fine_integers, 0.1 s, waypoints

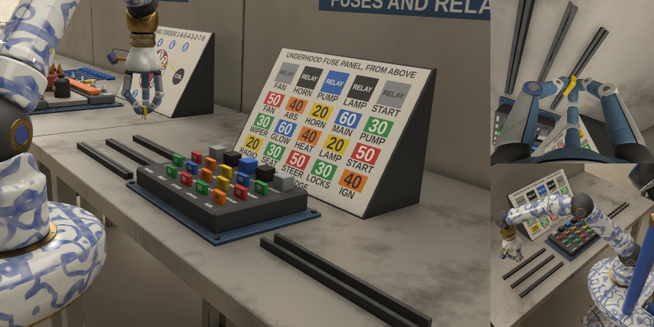R 481 348 987, 1 0 -100, 100 -1 1, 4, tips 0 -14 146, 6 5 144, -6 5 144. Base. Camera -113 -846 1258, 58 76 -29, 80 -60 3
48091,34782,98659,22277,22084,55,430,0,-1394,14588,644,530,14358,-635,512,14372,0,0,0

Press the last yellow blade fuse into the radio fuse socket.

44531,25539,98918,22135,22160,-128,0,0,340,13681,-56,-770,13658,65,-888,13572,-2,-2,1
